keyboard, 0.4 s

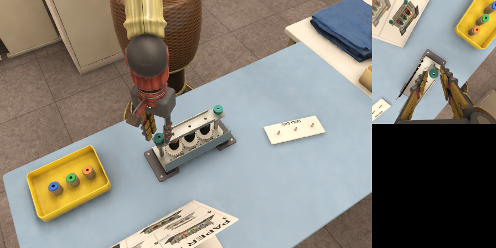R -76 669 428, 0 100 0, -92 0 40, 36. Base. Camera 817, 0 82 57, 100 0 0

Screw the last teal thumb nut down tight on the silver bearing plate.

> d1 q3 x17
